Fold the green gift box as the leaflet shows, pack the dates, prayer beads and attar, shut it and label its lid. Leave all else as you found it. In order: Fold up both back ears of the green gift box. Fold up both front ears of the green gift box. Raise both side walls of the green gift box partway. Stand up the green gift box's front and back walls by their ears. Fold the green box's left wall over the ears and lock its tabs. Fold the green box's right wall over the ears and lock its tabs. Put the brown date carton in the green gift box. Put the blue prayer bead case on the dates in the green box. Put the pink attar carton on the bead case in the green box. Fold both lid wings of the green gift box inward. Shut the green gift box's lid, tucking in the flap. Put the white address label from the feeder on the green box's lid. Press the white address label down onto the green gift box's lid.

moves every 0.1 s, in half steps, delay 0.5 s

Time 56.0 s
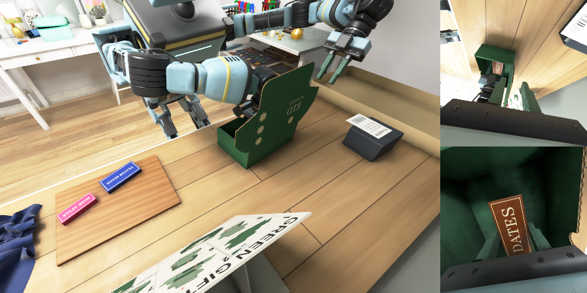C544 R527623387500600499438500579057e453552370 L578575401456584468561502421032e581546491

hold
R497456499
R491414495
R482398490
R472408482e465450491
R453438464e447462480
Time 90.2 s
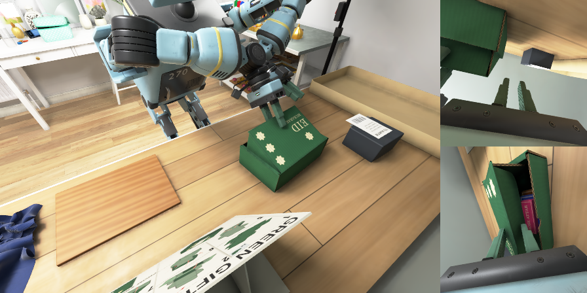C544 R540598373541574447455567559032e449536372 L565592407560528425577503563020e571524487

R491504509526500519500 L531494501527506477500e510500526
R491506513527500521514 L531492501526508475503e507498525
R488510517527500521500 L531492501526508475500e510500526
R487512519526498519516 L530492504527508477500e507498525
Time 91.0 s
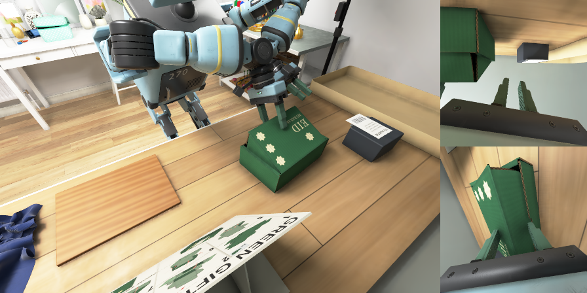C544 R538600375529588463445547569066e449537371 L571591407562531428578476557023e573523493

R494522507527500521500 L529492502526506475500e507504515
R499518503523500516500 L529492502527506477500e504502514
R500512500513500509500 L531494501527508477500e504504514
R500488500 L531492501526508475500e506504513
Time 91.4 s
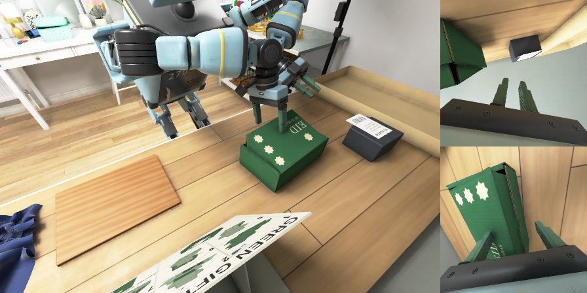C544 R535603379516597480440525576088e451541371 L578589407564533431575452546023e574524497

R500448500 L531494501526506475500e507506510
R500426500 L531494501524506476500e506508508
R498454501 L530496499525508478500e506510508
R500488500 L530502498527508477503e506512504
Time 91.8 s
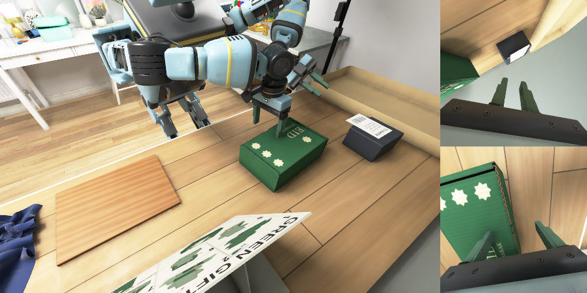C544 R533607380501600498438502578088e456547373 L585587408567535434566431530026e575524501

L528508494526506475500e506514495
L525512491526506475500e508518488
L519518489526508475500e508524483
L512524488524508476500e506524480
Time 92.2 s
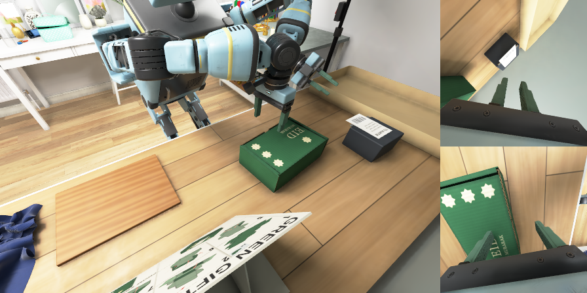C544 R533598380500600500438500579088e456543374 L592586408570534437552415512026e577526503

L508522490525508478500e504522479
L506514493521506479500e502514486
L503506497e500508491
L499502498504500498500e501504497
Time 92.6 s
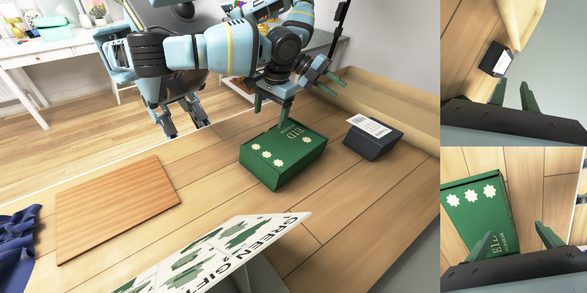C544 R533596380500600500438500579088e456542375 L598587407573534440536407491029e578529502

hold
L500500500500500500500
R492496488500500500496 L505508498
R477480460 L515526489e510532493
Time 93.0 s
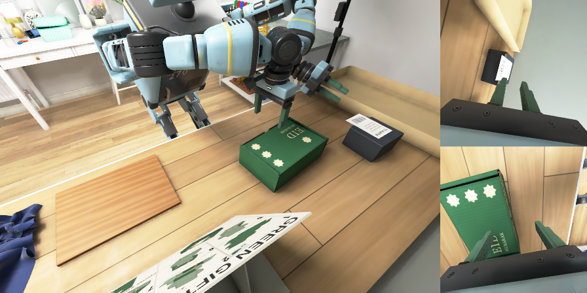C544 R533596380500600500438500579088e456542375 L601592405575532442518406472029e579533498

R463472433497500499496 L524540480e517554494
R455482415 L527544477e516560491
R450494408499500498495 L529542476e505536482
R448496405 L535536475e492506467
